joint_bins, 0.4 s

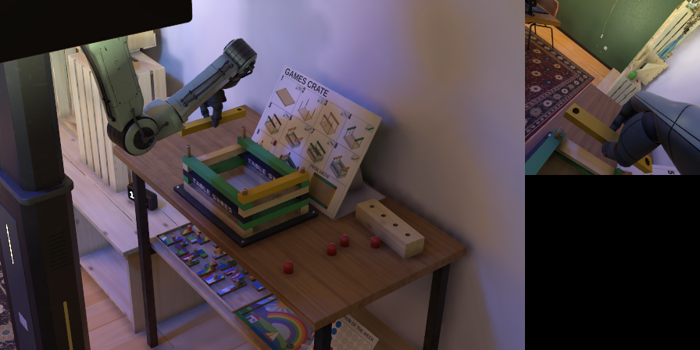R joints -2 5 110 39 -106 -71, 486 138 197, 1 1 -100, 6 100 1, 8, tips 20 38 148, 21 77 150, 8 54 76, -13 52 68. Torso joints 825. Base. Camera -665 -1613 1289, 52 68 -52, 80 -60 0

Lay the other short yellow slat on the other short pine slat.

130 126 130 129 125 122 0 128 128 128 128 128 128 128 128 128 128 128 128 128 128 128 128
